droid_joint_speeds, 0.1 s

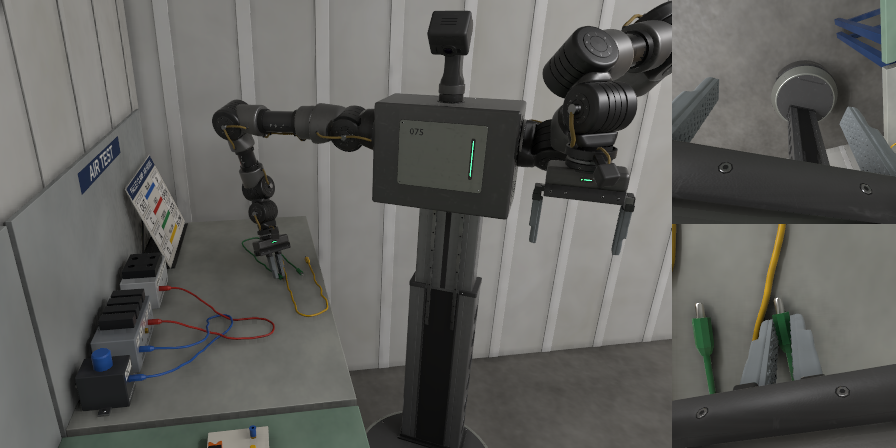R joints -11 94 -91 112 23 3 25, 74 -509 916, 20 33 -92, 86 -51 0, 13. L joints 138 25 -134 86 -74 44 140, 555 304 1372, 0 0 -100, 0 -100 0, 110. Torso joints 926. Base. Camera 1400 246 1710, -85 -36 -38, -38 92 0

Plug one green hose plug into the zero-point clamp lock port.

[-0.05, 0.28, -0.07, 0.24, 0.20, 0.01, 0.22, 1.00, 0.00, 0.00, 0.00, 0.00, 0.00, 0.00, 0.00, 0.00, 0.001, 0.000, 0.000, 0.00]
